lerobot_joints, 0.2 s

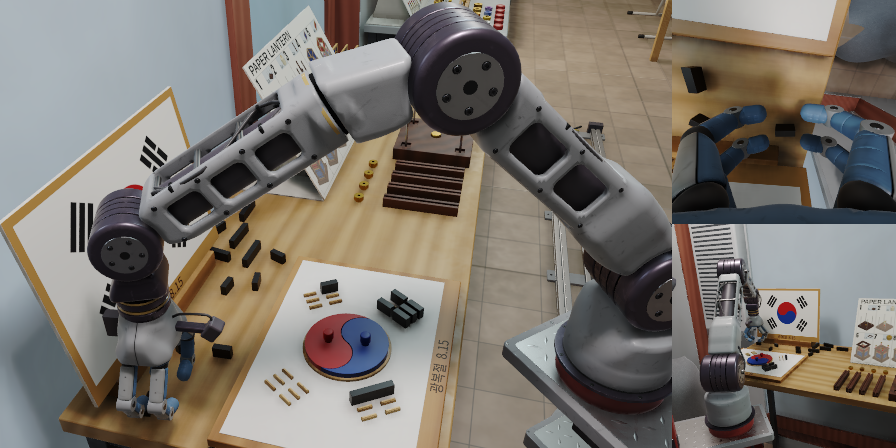R joints 19 41 81 0 59 -74, 930 -215 32, 0 0 -100, 58 82 0, 33, tips 18 -25 131, 18 25 131, -18 25 130, -18 -25 130. Torso joints 248. Base. Camera 1004 362 666, -41 -72 -57, -87 49 0
{"j1.pos": 19.5, "j2.pos": 40.5, "j3.pos": 80.9, "j4.pos": 0.2, "j5.pos": 58.7, "j6.pos": -74.4, "grip.pos": 26, "thumb_x.pos": 18.4, "thumb_y.pos": -24.5, "thumb_z.pos": 130.5, "index_x.pos": 18.4, "index_y.pos": 24.6, "index_z.pos": 130.7, "middle_x.pos": -18.4, "middle_y.pos": 25.3, "middle_z.pos": 130.3, "ring_x.pos": -18.4, "ring_y.pos": -24.8, "ring_z.pos": 130.2, "t1.pos": 247.8, "forward.pos": 0.0, "left.pos": 0.0, "turn_left.pos": 0.0}

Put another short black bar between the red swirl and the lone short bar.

{"j1.pos": 19.7, "j2.pos": 40.9, "j3.pos": 81.0, "j4.pos": 0.2, "j5.pos": 58.1, "j6.pos": -75.5, "grip.pos": 26, "thumb_x.pos": 18.4, "thumb_y.pos": -24.4, "thumb_z.pos": 130.6, "index_x.pos": 18.4, "index_y.pos": 24.8, "index_z.pos": 130.2, "middle_x.pos": -18.4, "middle_y.pos": 25.3, "middle_z.pos": 130.2, "ring_x.pos": -18.4, "ring_y.pos": -25.4, "ring_z.pos": 130.1, "t1.pos": 247.7, "forward.pos": -0.2, "left.pos": -0.2, "turn_left.pos": 0.0}
